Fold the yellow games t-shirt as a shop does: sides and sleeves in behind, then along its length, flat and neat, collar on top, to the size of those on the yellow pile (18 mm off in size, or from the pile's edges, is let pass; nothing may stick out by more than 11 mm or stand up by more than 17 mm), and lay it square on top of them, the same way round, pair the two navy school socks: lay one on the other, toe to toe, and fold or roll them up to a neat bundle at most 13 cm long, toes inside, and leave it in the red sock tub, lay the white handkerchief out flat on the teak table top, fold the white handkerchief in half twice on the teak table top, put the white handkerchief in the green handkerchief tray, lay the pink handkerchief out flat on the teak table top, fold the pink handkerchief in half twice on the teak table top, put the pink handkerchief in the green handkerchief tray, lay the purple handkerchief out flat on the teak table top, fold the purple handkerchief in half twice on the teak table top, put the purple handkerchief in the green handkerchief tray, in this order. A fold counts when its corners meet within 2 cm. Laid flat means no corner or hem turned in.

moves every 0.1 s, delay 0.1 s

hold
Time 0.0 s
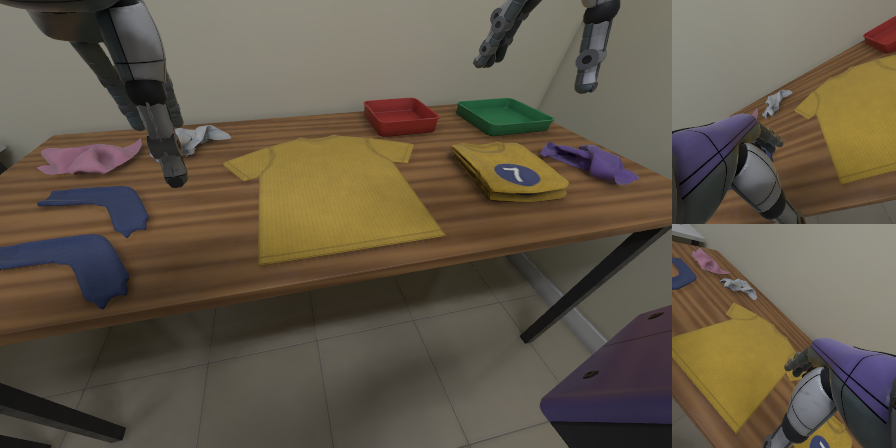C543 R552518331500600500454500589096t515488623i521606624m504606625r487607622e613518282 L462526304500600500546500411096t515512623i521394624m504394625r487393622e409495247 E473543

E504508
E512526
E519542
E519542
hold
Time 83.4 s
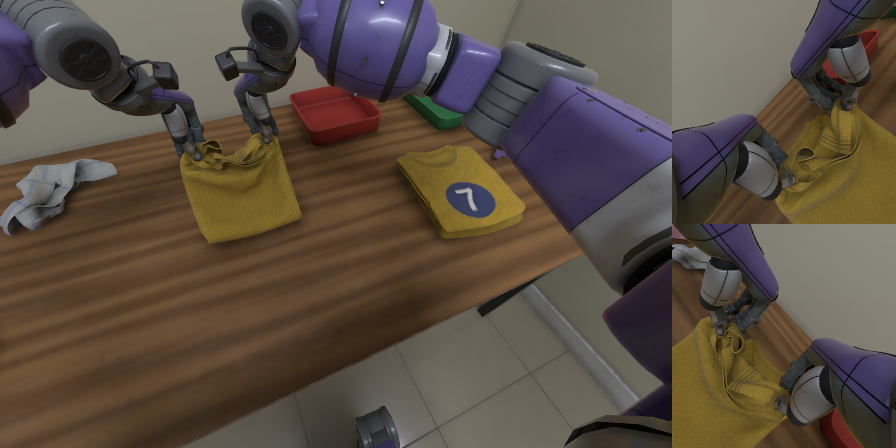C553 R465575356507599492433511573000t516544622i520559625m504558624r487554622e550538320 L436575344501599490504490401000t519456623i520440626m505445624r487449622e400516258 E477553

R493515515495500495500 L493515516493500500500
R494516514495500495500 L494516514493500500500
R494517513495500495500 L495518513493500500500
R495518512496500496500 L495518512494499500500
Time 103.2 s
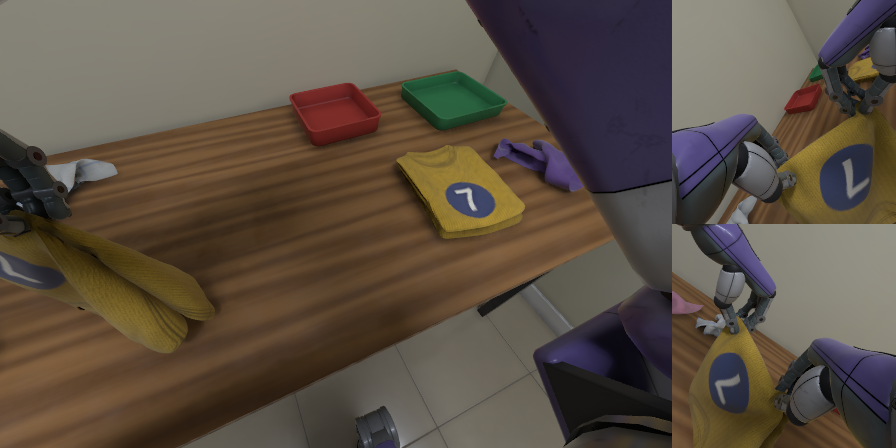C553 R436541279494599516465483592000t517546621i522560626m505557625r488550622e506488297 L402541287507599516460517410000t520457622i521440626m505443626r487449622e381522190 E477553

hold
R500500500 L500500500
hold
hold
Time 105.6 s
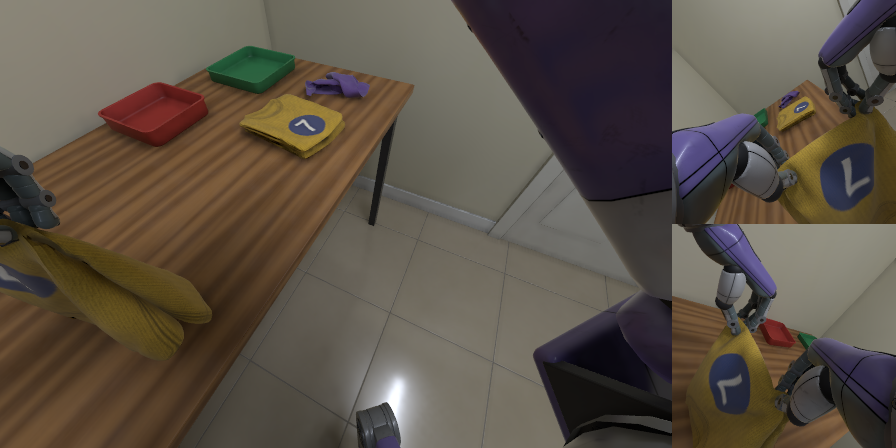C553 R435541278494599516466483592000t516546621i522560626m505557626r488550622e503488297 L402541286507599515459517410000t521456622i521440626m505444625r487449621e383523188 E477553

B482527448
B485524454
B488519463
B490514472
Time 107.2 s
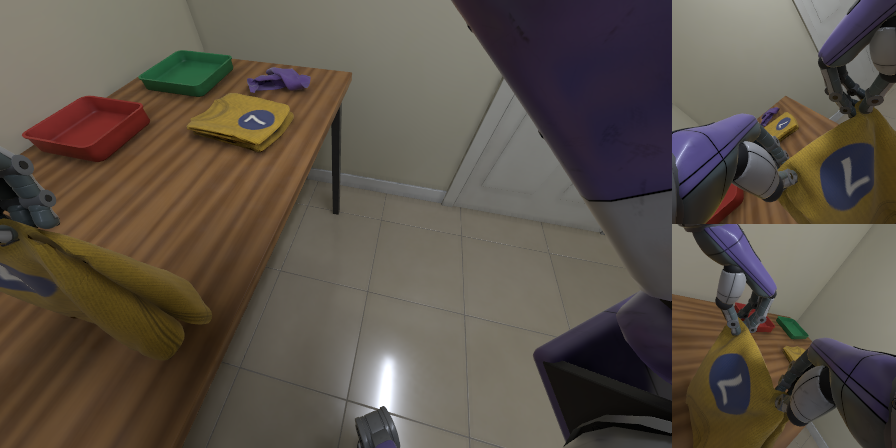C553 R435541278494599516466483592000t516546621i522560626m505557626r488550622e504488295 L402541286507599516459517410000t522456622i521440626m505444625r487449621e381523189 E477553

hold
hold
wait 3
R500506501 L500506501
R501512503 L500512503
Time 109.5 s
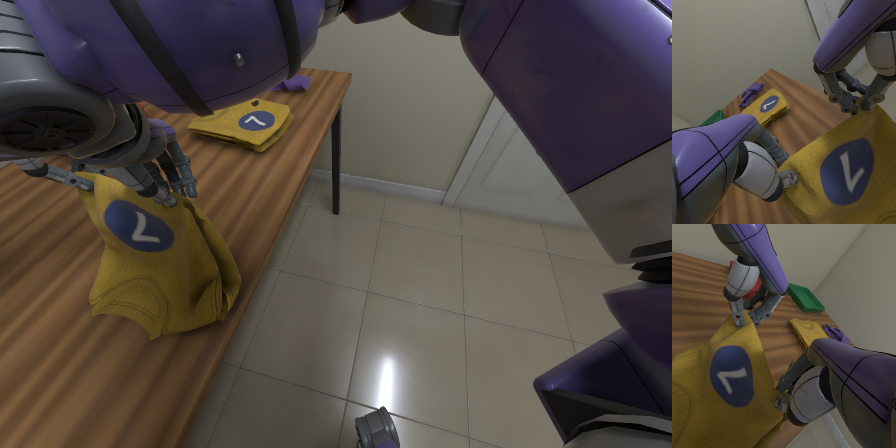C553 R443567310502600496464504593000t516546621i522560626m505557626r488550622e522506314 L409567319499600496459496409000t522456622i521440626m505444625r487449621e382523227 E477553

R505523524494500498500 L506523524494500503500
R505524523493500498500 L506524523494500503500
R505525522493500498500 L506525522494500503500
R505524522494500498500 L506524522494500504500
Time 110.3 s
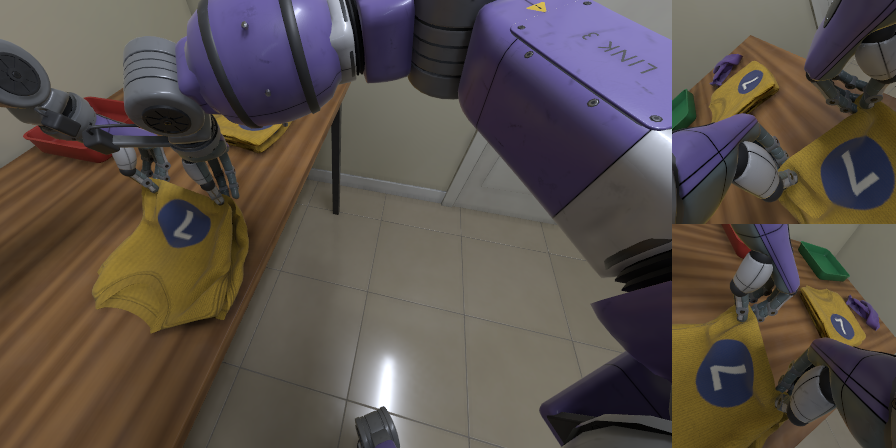C553 R447588328509597477465524590000t516546621i522559626m505557626r488550622e527521318 L414588337490597478460476412000t522456622i521440626m505444625r487450621e396529255 E477553

R503516515495500498500 L504516515495500503500
R503514514495500498500 L504514515496500503500
R503515512495500498500 L503515513496500502500
R502513511496500499500 L503513512496500502500
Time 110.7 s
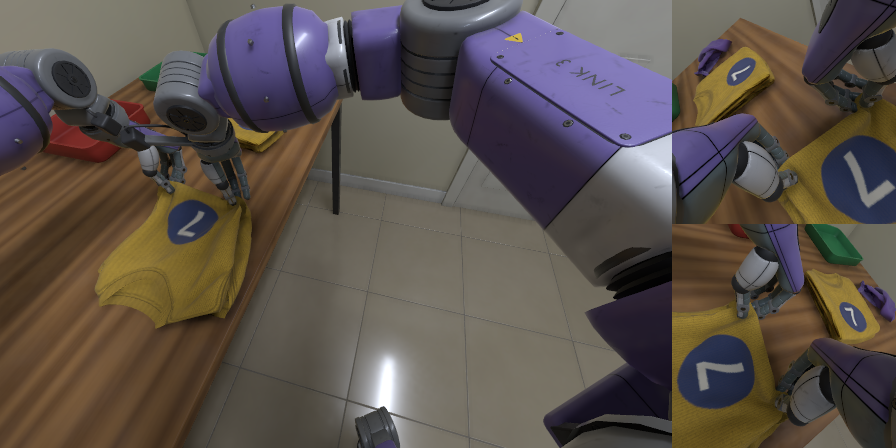C553 R449595335512595470466533588000t516546621i522559626m505557626r488550622e526526318 L415595343487595471461468414000t522456622i521440626m505444625r487450621e406532265 E477553

R502511510497500499500 L503510511496500502500
R502509509497501499500 L503509509497500502500
R502506506498501499500 L501506505498500502500
Lt500464477
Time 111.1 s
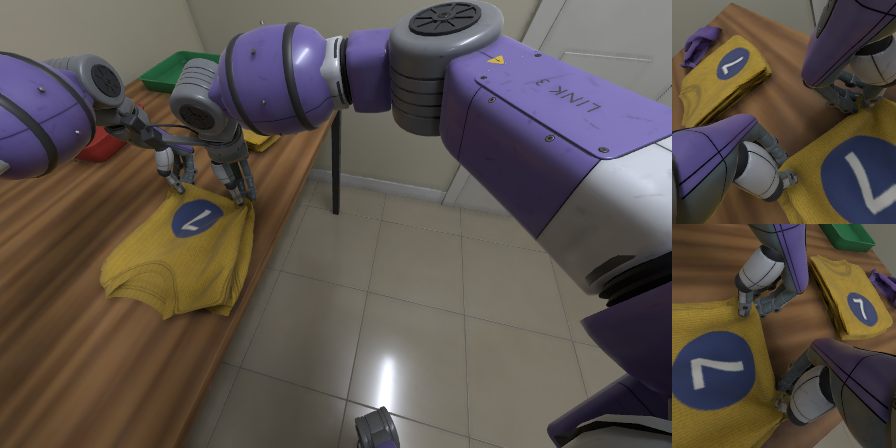C553 R450600339514592464467538586000t516546621i522559626m505557626r488550622e524530318 L417600347485592465462462416000t522456622i521440626m505445625r487450621e418535273 E477553

hold
hold
R500500500
hold
hold
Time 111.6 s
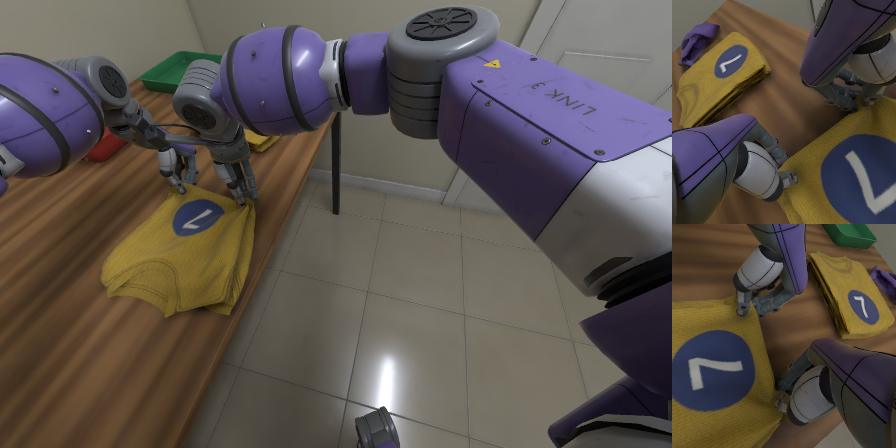C553 R450600339514592464467539586000t516546621i522559626m505557626r488550622e524530318 L416600348484592464462461416000t522456622i521440626m505445625r487450621e419536273 E477553

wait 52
Rt505531481i498472487m499486493 Lt500466479i498528487m500513493r500499500
Rt502518491i498482492m499493495r500505500 Lt497480490i499518492m499506496r500495500
Rt500496501i499496498m500501499r500508500 Lt494501500i499504498m499497499r500491500
Rt500485503i501503499m501506500r500508499 Lt493512502i500498499m499493500r501491500
Rt500483503i501504499m501506500r500509500 Lt493514502i499498499m500493500r500491500
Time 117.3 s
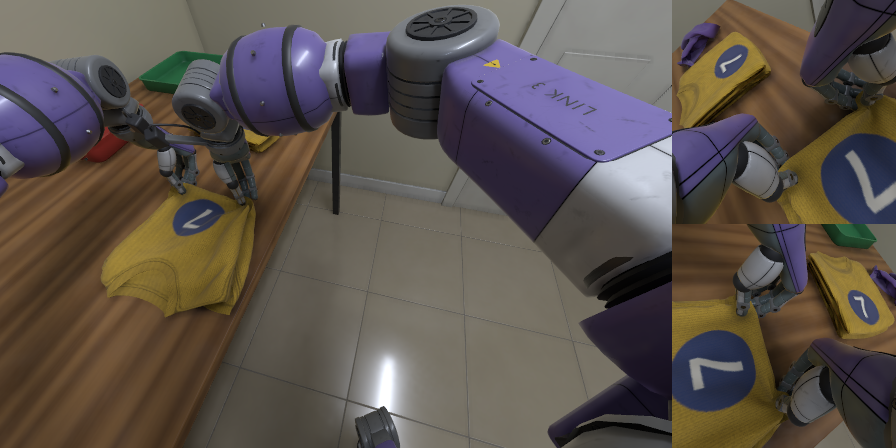C553 R450600339514592464467539586000t515545621i520560626m504558625r488554622e524530318 L416600348484592464462461416001t521457622i521439626m504443625r487445621e419536273 E477553

R500499500t499485502m500505500 Lt495512502i500497500m500494501
Rt500495501m500502500 Lt498506501m500498500
Rt500500501 Lt500501500i500499500
Rt500501500i500502500m500502500r500503500 L501499500t501500500i500498500m500499500r500498500
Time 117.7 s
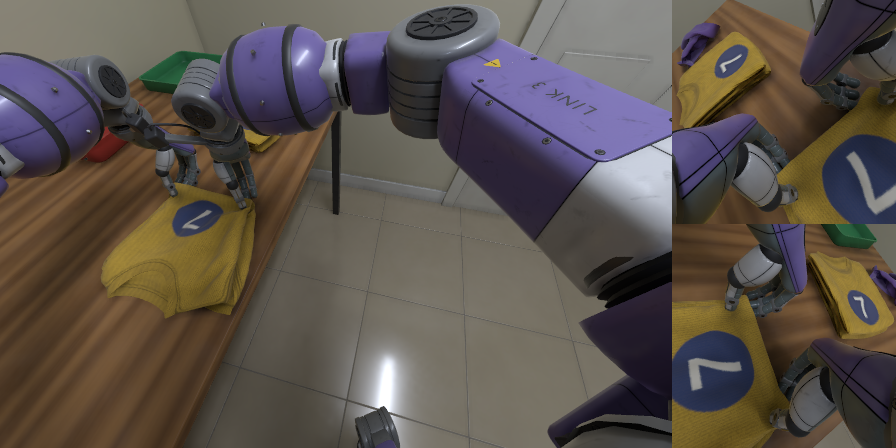C553 R450600339514592464467539586020t515528624i521563625m504564625r488563622e524530318 L416600348484592464462461416021t514472625i521436625m504436625r487436621e419536274 E477553

hold
R500499501t500497499i500503500m500503500r500504500 L500499500t500502500i500497500m500497500r500496500
R500498501t500497500 L500498499t500502500
R501498500t500495500i500504500m500504500r500504500 Lt500503500i500497500m500497500r500496500
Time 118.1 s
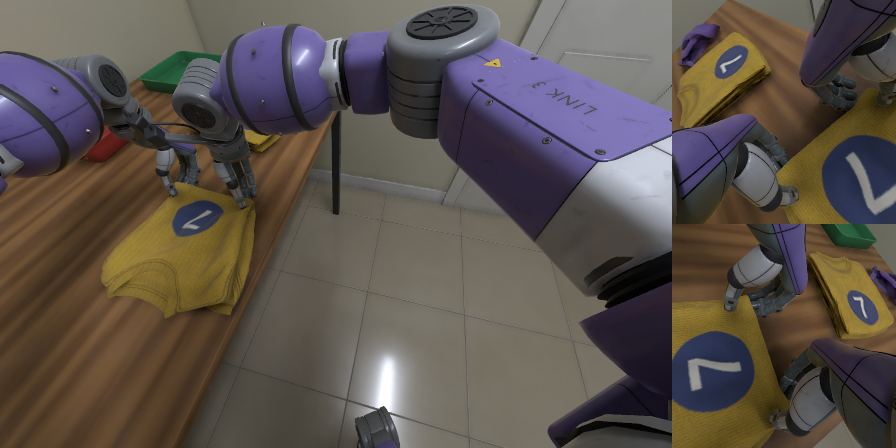C553 R450600340514592464467539586023t515528624i521566625m504566625r488567622e524530318 L417600348484592464462461416023t515472625i521434625m504434625r487433621e419535273 E477553

R501498500m500503500 L500498499t500503500i500497500m500497500
R501497500501498501500t500498500 L500497500501499499500i500498500
R501495500504495503500 L500495499504497499500
R502493500507493504500 L500493497507495498500
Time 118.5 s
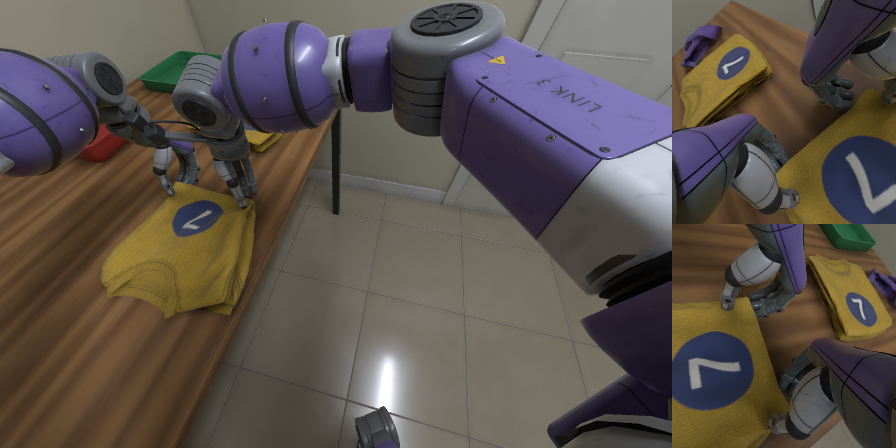C553 R451599339514593465465537586030t515525624i521569625m504569625r488570622e525530318 L417599348485593465463462415030t515475625i521431625m504431625r487430621e418535273 E477553

R503490500508492505500 L500491496507495498500
R504487500508492506500 L500488495507495497500
R505485501507492505500 L502484495508495497500e476487481
R505482502507492505500e519488503 L501482494508495497500e478486482
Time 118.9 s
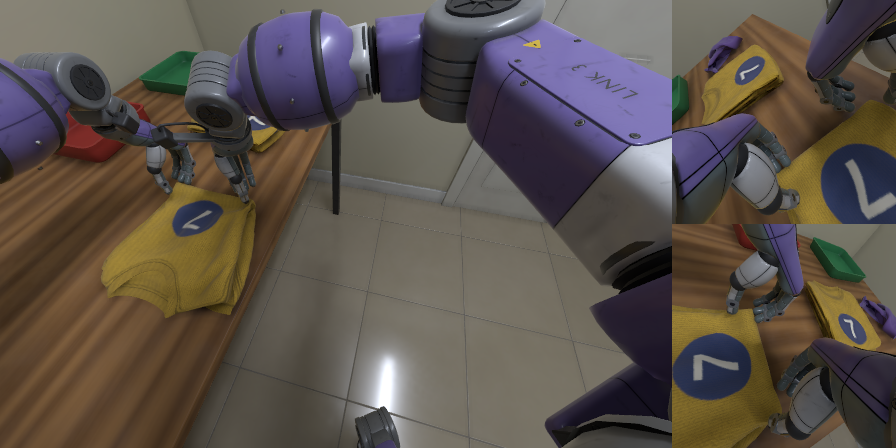C553 R452594340510597478453524585030t515524624i521569625m504569625r488570622e532527319 L417594346490596475469473409030t515475625i521431625m504431625r487430621e407532265 E477553

R506480502507491505500e520486502 L501480493507495497500e481489482
R507477503508491505500 L502477493507495497500
R508476502508492505500 L502475493507495498500
R508474503508492505500 L502474492507495498500
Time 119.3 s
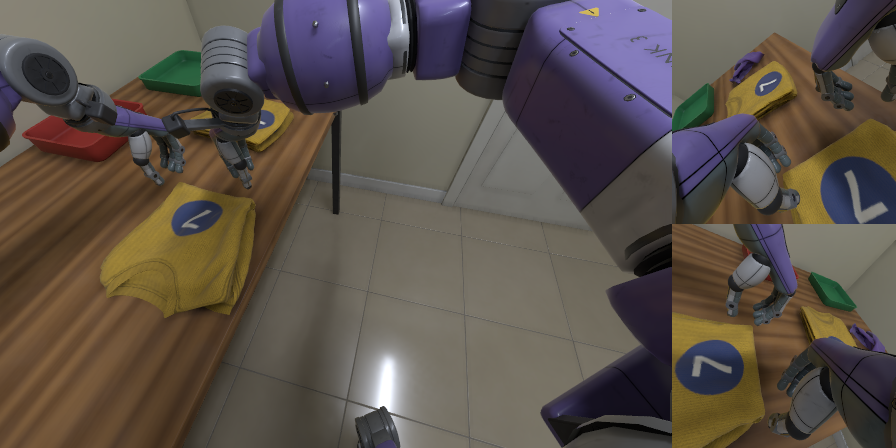C553 R454585342505599490441511580030t515524624i521569625m504569625r488570622e540521320 L418585344495599485475484405030t515475625i521431625m504431625r487430621e398526257 E477553

R509472504507492506500 L502472491507495498500
R509471504507492505500 L502470491508495497500
R509469504508492505500e522486496 L503470491507495497500
R508473503507493504500 L502473492506496498500
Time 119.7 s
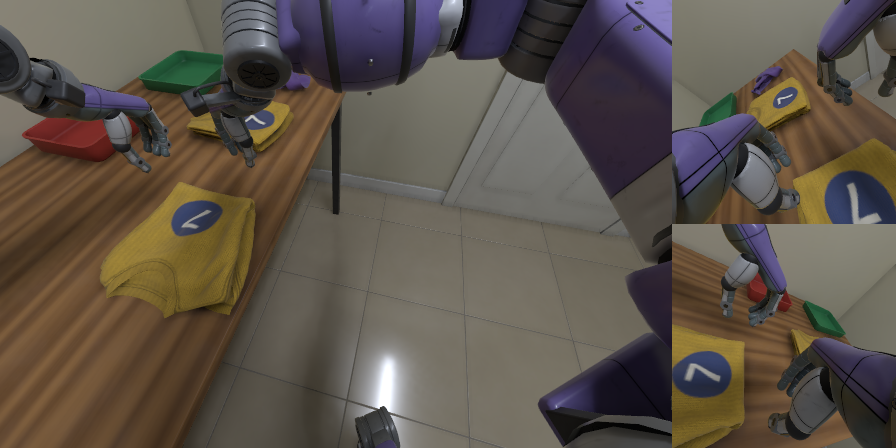C553 R458573344497600502431497573030t515524624i521569625m504569625r488570622e550517320 L419573340499600496482496402030t515475625i521431625m504431625r487430621e392522249 E477553

R505486502503496502500 L501486495
hold
hold
hold
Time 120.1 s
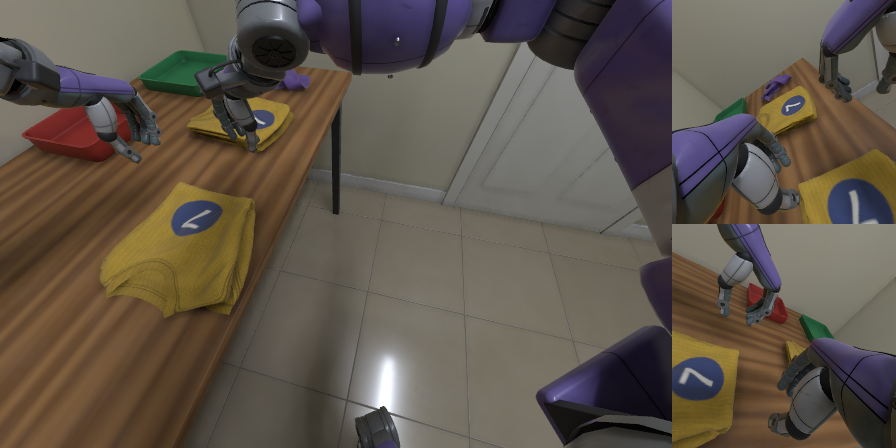C553 R459567345494600506428491569030t515524624i521569625m504569625r488570622e555514319 L419567339500600500485500401030t515475625i521431625m504431625r487430621e390519244 E477553

R500500499
B500498503
B501495506
B501493510
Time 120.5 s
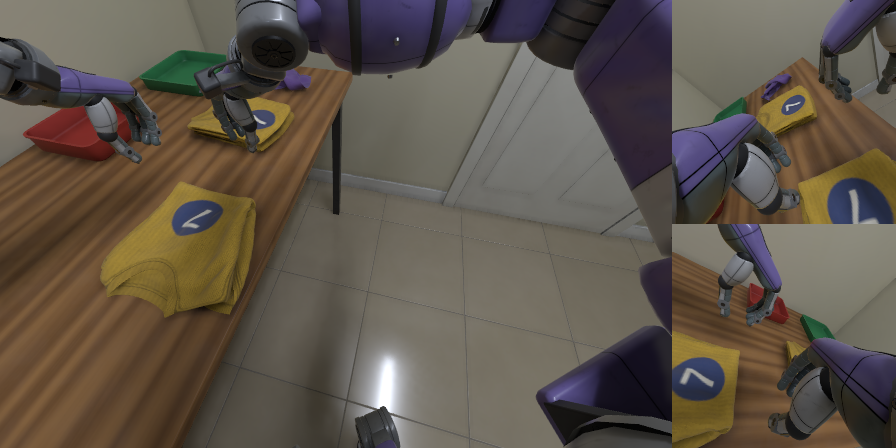C553 R459567344494600506428492569030t515524624i521569625m504569625r488570622e556514319 L420567339500600500484500401030t515475625i521431625m504431625r487430621e390519245 E477553

B501491513
B502488517
B502485521
R501500501 L501500501 B503483524
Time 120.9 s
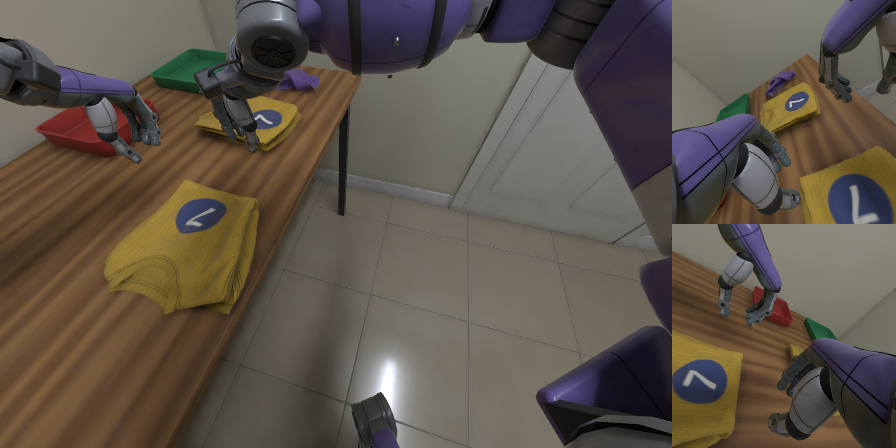C553 R459567344494600506428492569030t515524624i521569625m504569625r488570622e556514319 L420567339500600500485500401030t515475625i521431625m504431625r487430621e390520245 E477553

B503481527
B503479529
B504477533
B504475536
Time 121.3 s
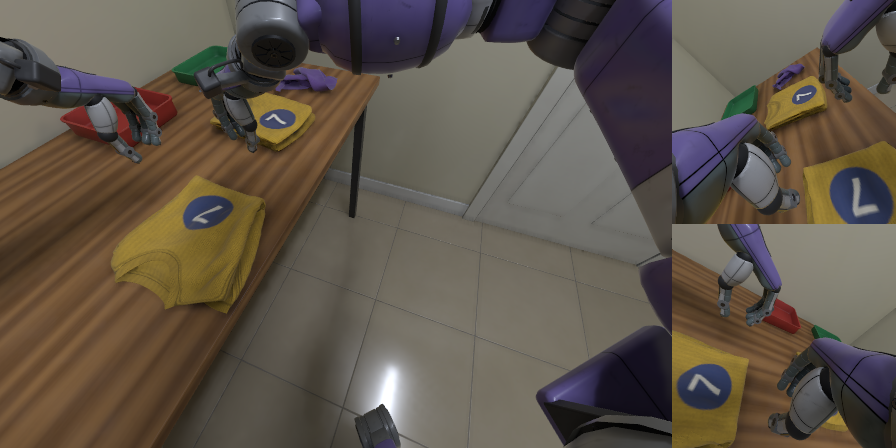C553 R460567344494600506428492569030t515524624i521569625m504569625r488570622e556514318 L420567339500600500485500401030t515475625i521431625m504431625r487430621e390519246 E477553

B504473539
B505471541
B506469544
B506467547
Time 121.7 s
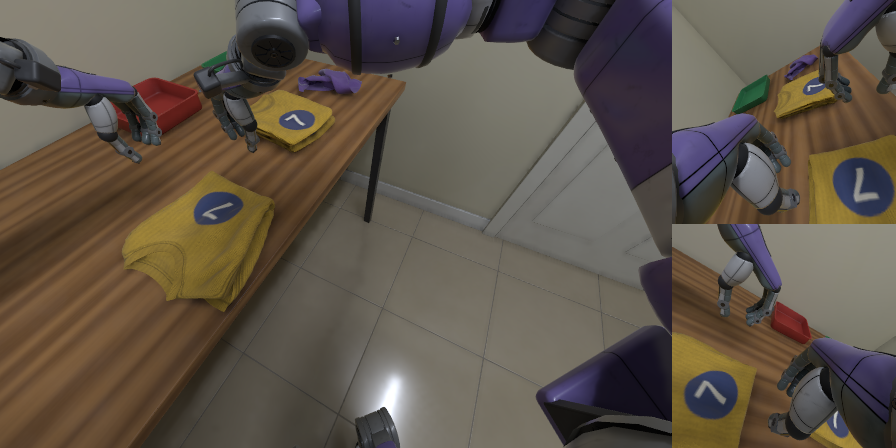C553 R459567345494600506428492569030t515524624i521569625m504569625r488570622e556514318 L420567339500600500484500401030t515475625i521431625m504431625r487430621e389520246 E477553

B506466548
B506465550
B506463553
B506463554
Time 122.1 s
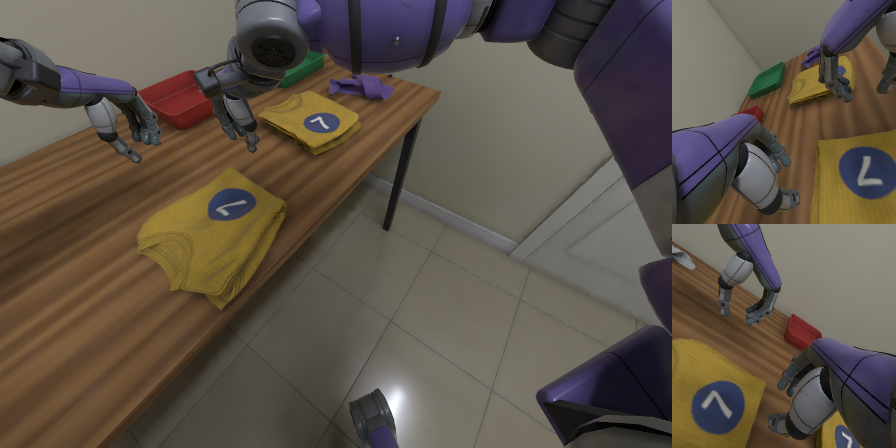C553 R459567344494600506428492569030t515524624i521569625m504569625r488570622e556514317 L420567339500600500485500401030t515475625i521431625m504431625r487430621e389520246 E477553

B507462554
B507461555
B508460557
B508459559
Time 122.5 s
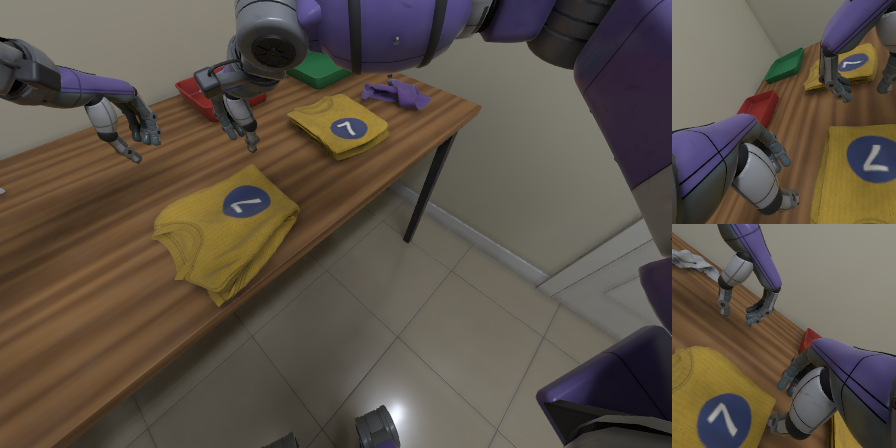C553 R460567344494600506428492569030t515524624i521569625m504569625r488570622e556514317 L420567339500600500484500401030t515475625i521431625m504431625r487430621e389519246 E477553

B507460557
B507460558
B507460557
B507460557
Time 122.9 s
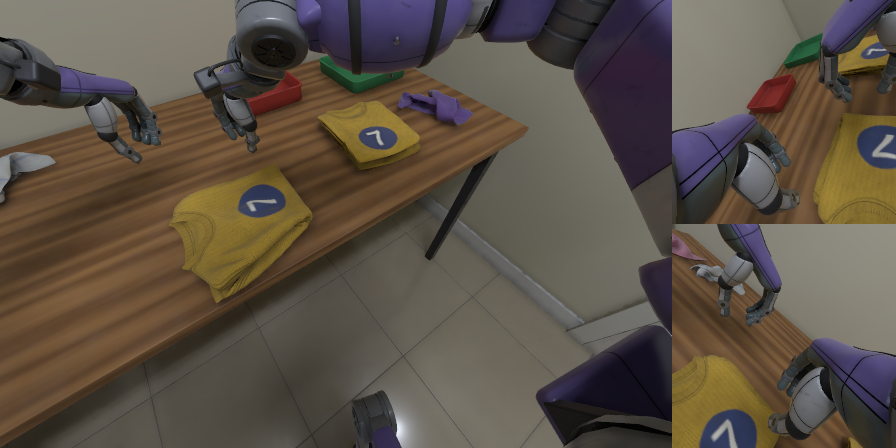C553 R459567344494600506428492569030t515524624i521569625m504569625r488570622e556514317 L420567339500600500485500401030t515475625i521431625m504431625r487430621e389520246 E477553

B507460557
B508461556
B507461556
B507461555
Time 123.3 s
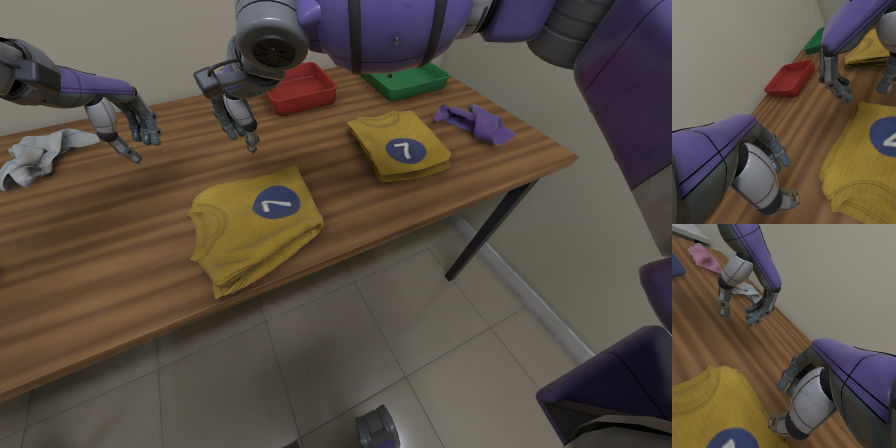C553 R459567344494600506428492569030t515524624i521569625m504569625r488570622e556514317 L420567339500600500485500401030t515475625i521431625m504431625r487430621e389520246 E477553

B507463553
B507464552
B506465550
B505467547
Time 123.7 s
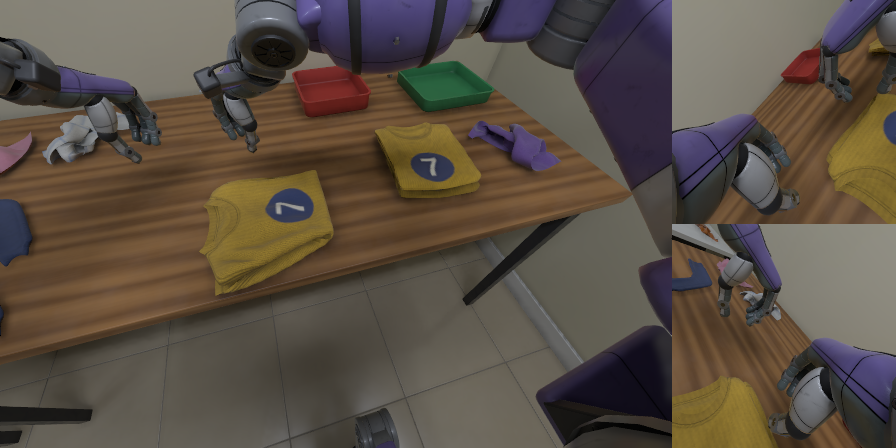C553 R459567344494600506428492569030t515524624i521569625m504569625r488570622e556514317 L420567339500600500485500401030t515475625i521431625m504431625r487430621e389519246 E477553

B505468545
B505470543
B505472540
B504474537
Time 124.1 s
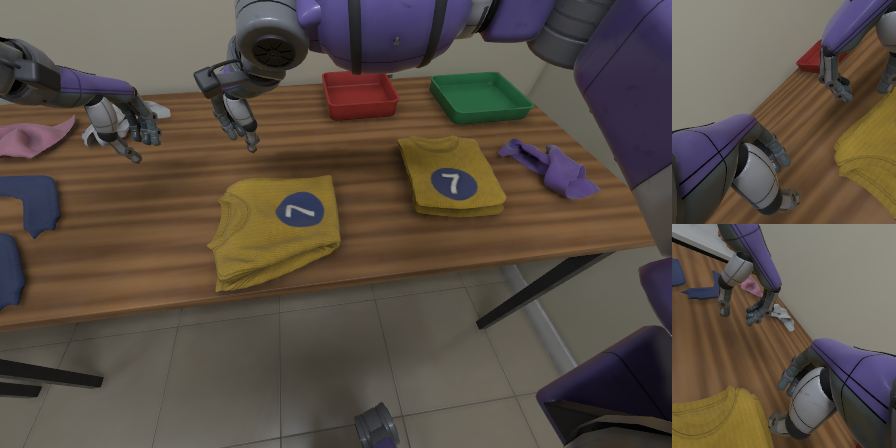C553 R459567344494600506428492569030t515524624i521569625m504569625r488570622e555514318 L419567339500600500485500401030t515475625i521431625m504431625r487430621e389519246 E477553

B504476535
B504478532
B503479529
B502482525
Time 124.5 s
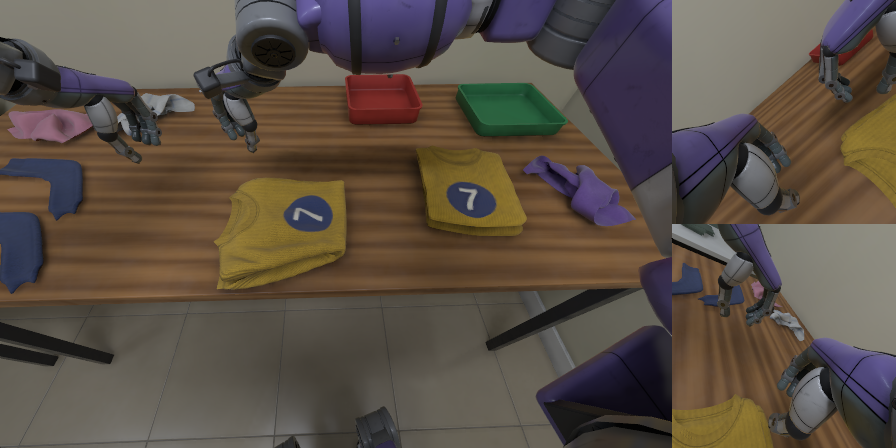C553 R459567344494600506428492569030t515524624i521569625m504569625r488570622e556514318 L420567339500600500485500401030t515475625i521431625m504431625r487430621e389519245 E477553

B502485522
B502487519
B502489515
B501492512
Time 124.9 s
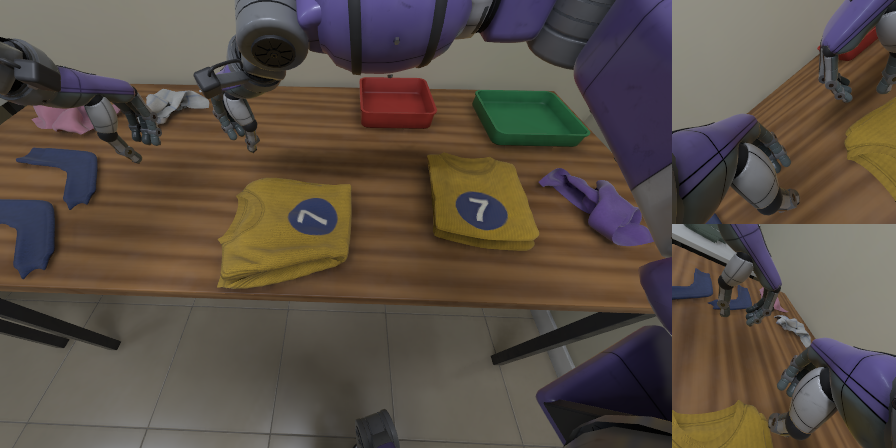C553 R459567344494600506428492569030t515524624i521569625m504569625r488570622e556514319 L420567339500600500484500401030t515475625i521431625m504431625r487430621e390519245 E477553

B501495508
B500497504
hold
hold
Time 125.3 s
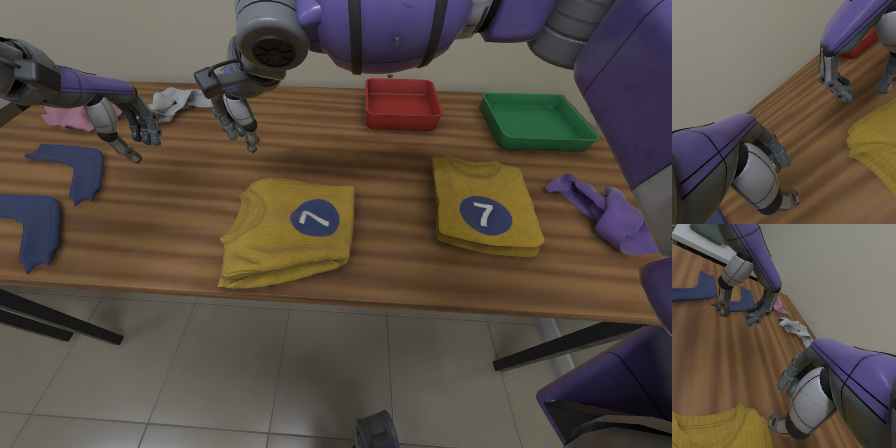C553 R460567344494600506428492569030t515524624i521569625m504569625r488570622e555514319 L420567339500600500484500401030t515475625i521431625m504431625r487430621e390519245 E477553

hold
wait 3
E507500
E529498
E558495
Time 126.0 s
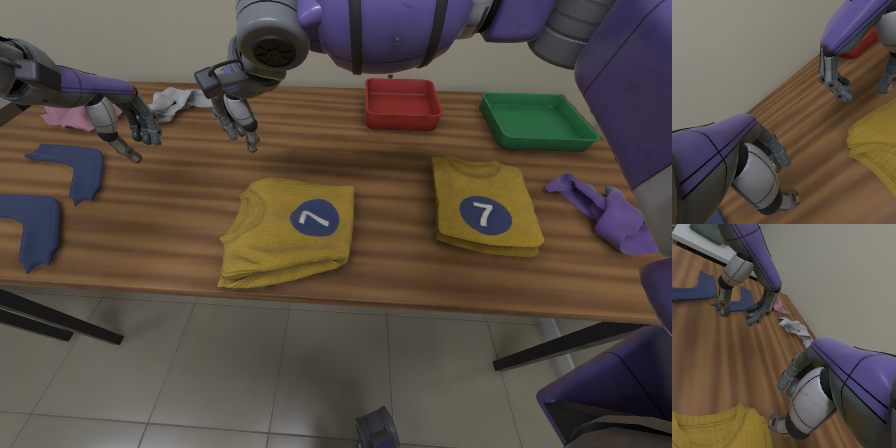C553 R460567345494600506428492569030t515524624i521569625m504569625r488570622e556514319 L420567339500600500484500401030t515475625i521431625m504431625r487430621e390519245 E478553

E580494
E580494
E559496
hold
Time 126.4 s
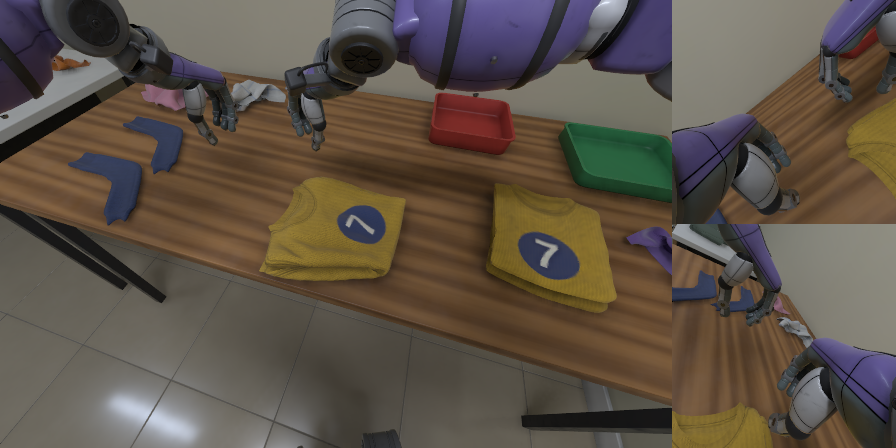C552 R493568351496600507450492586030t515524624i521569625m504569625r488570622e578514300 L453568356500600500458500409030t515475625i521431625m504431625r487430621e398520274 E494552

hold
hold
hold
hold
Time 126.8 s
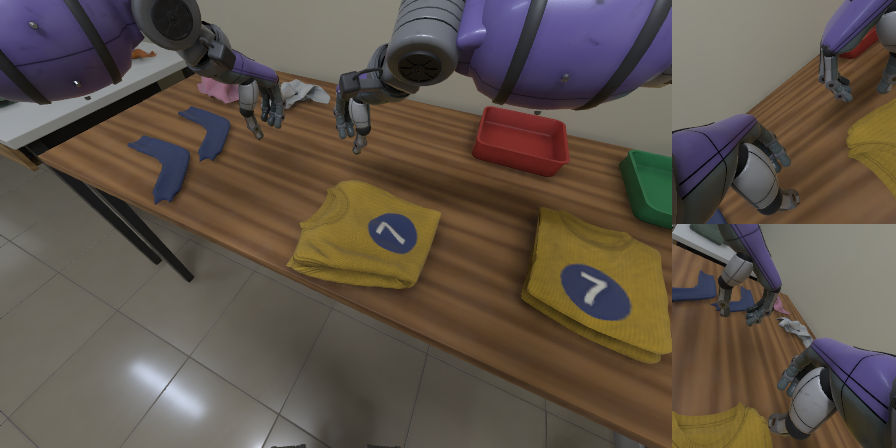C552 R506568351497600508460492591030t515524624i521569625m504569625r488570622e585514290 L467568361500600500448500415030t515475625i521431625m504431625r487430621e404520285 E500552

hold
R500501502500498500500 L502501496500497500500
R500503504500496500500 L504503492500495500500
R500505505499495499500 L505505488500493500500
R500505505499494499500 L506505487499491500500
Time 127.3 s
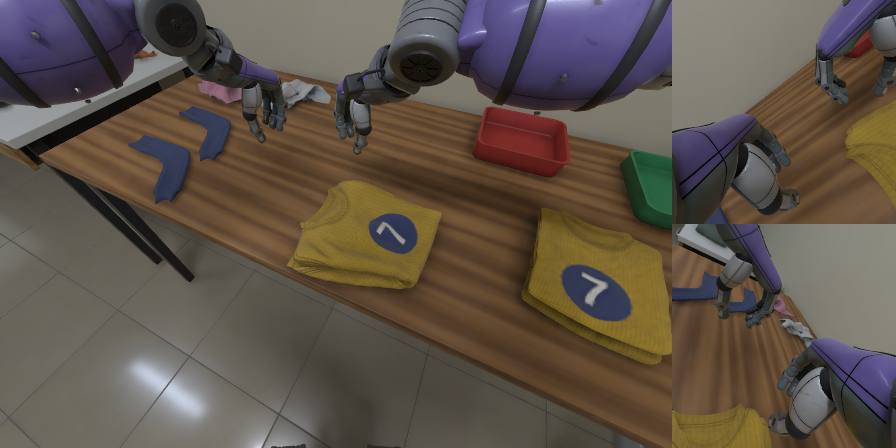C552 R506569352497600507457492590030t515524624i521569625m504569625r488570622e585515291 L468569358500600500452500412030t515475625i521431625m504431625r487430621e403520285 E500552

R499506505499493499500 L507505486499490500500
R499507506499493499500i500501500 L509506485500489500500
R499508506499492499500i500499500 L509508483500488500500
R499508506499491499500i500499500 L509509482499487500500
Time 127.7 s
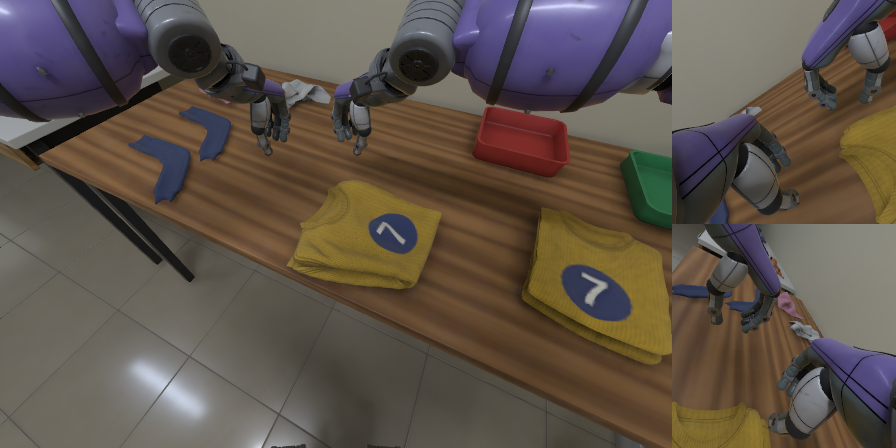C552 R506571354498600505448494585030t515524624i521570625m504569625r488570622e584517291 L471571352500600499466500406030t515475625i521431625m504431625r487430621e402519284 E500552

R499509507499490499500 L509510482498486500500
R498510507498490499500 L509510482498486500500e507497505
R498510506498489499500 L509510483499485500500
R498511505499489499500i500501500r500499500 L509510483500484500500i500501500m500501500
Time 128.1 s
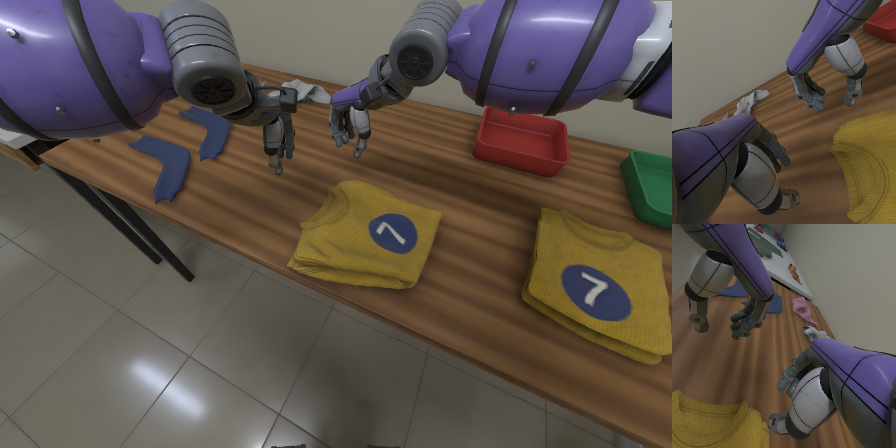C552 R505575357499600503435497576030t515524624i521569625m504569625r488570622e582520293 L475575344500600498487498401030t515475625i521431625m504431625r487430621e404519285 E500552

R498512505499489498500t500504499i500499500m500499500 L509512484499484500500
R497512505498488498500t500501500i500500501 L508513485499483500500
R496513504498488499500t500504500i500498500 L508513486499483500500
R497513504499488499500t500498501i500501500 L508513488499483500500t500499500r500501500
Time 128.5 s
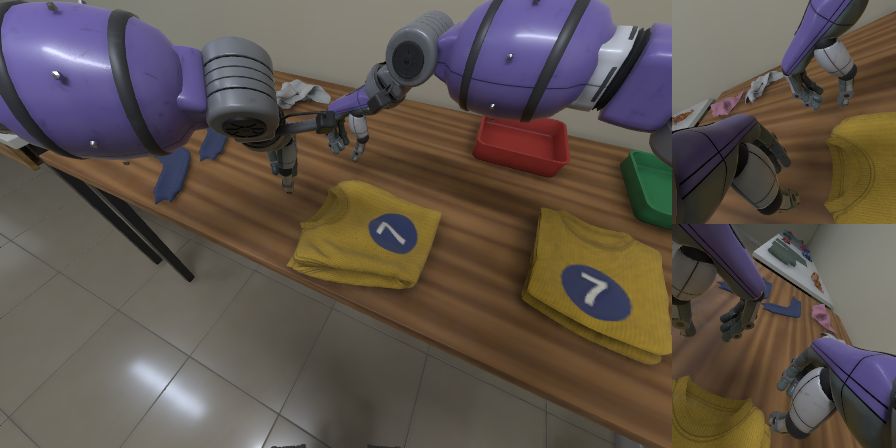C552 R504580359501600500423501564027t515526624i521569626m504569625r488569622e579524295 L479580338501600497511497401029t515476625i521432625m504431625r487430621e409521289 E500552

R497513503499488498500t500499500i500500499 L507513490498483501500e519503511
R497513503498488498500t500498500i500501500 L506514492498483501500
R496514502498489498500 L505513494499484500500
R496513501499490499500 L505513496499486500500
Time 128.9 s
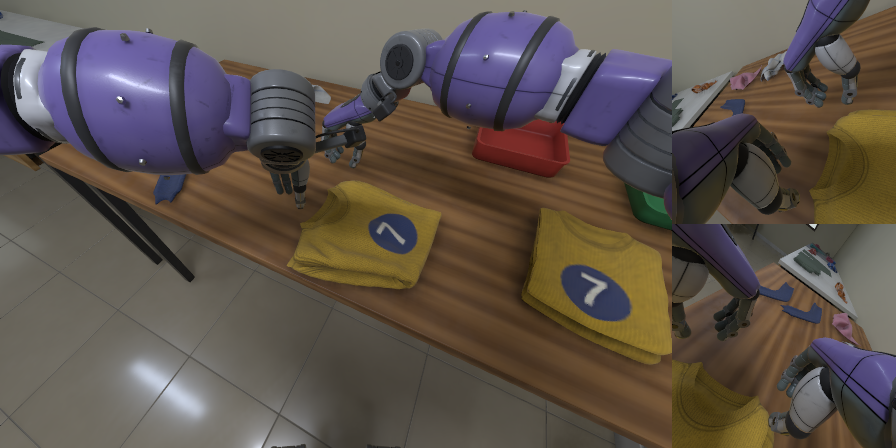C552 R503586360504600498413504549028t515525624i521569625m504569625r488569622e574530297 L481586333502600496536495407028t515475625i521432625m504431625r487431621e416523293 E500552

R496513500500493499500i500499500 L505512497500490500500
R496512500500495500500 L504513498500494500500
R496512499500496500500e495505501 L503513498500496500500
R497512499500496500500e496504501 L503512498500496500500
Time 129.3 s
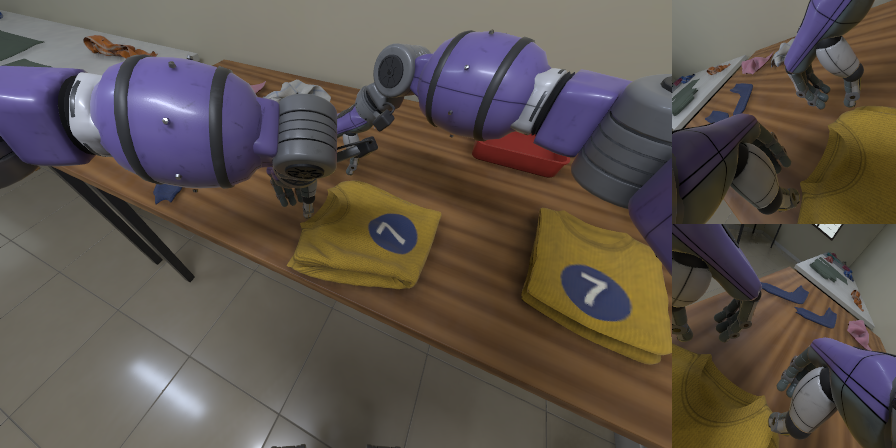C552 R501592360505600498408505540028t515525624i521568625m504569625r488569622e570534298 L483592332503600496548495412028t515475625i521432625m504431625r487431621e421527296 E500552

R497511498500497500500 L503511499500496500500e508503503
R497511498500497500500 L502511499500496500500e506503502
R496510498500497500500 L501509499500497500500
R496509498500497500500 L501509499500497500500
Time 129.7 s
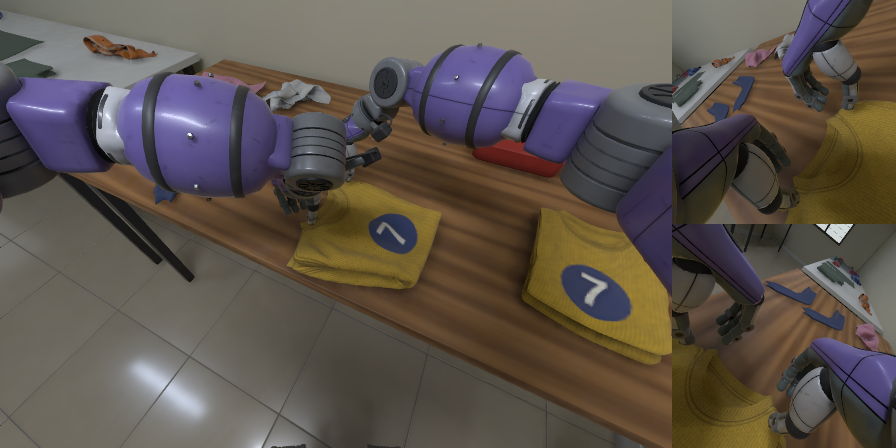C552 R500596359505600498407505535028t515525624i521568625m504569625r488569622e568536298 L484596332503600496553495415028t515475625i521432625m504431625r487431621e424529297 E500552

R498507498 L501507501500497500500
R499506498500499500500 L500507500
R499504499500499500500 L500504500500499500500
hold
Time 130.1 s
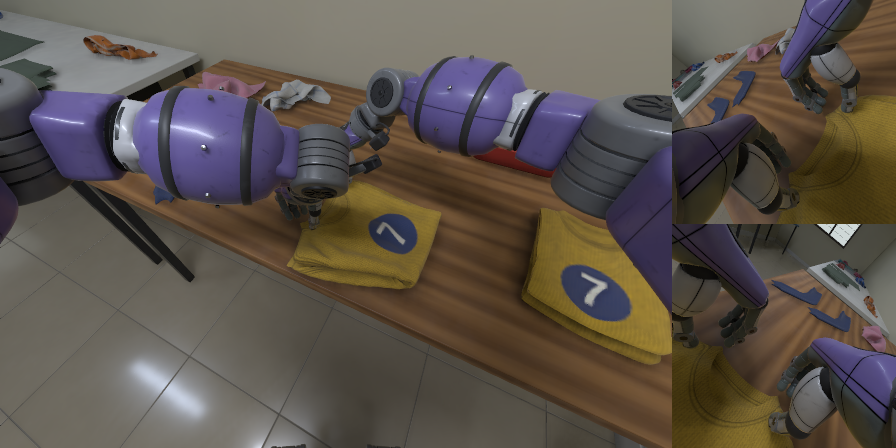C552 R499599358505600498406505533028t515525624i521568625m504569625r488569622e567538298 L485600332503600496556495417028t515475625i521432625m504431625r487431621e425532297 E500552

hold
hold
R500502500 L500503499
R501507499 L501507499
R501511499 L501511499
